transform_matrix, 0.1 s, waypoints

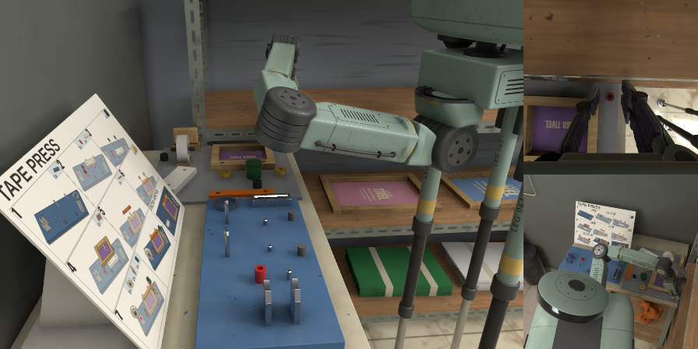R 420 -434 932, -9 -38 -92, -97 23 0, 35. Base. Camera 864 661 1311, -31 -86 -42, -94 34 0
matrix: -0.214 -0.972 -0.093 0.420 -0.896 0.233 -0.377 -0.434 0.388 0.002 -0.922 0.932; gripper: 0.035
base: 0.000 0.000 0.000

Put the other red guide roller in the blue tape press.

matrix: -0.210 -0.974 -0.090 0.421 -0.897 0.228 -0.378 -0.433 0.389 0.002 -0.921 0.923
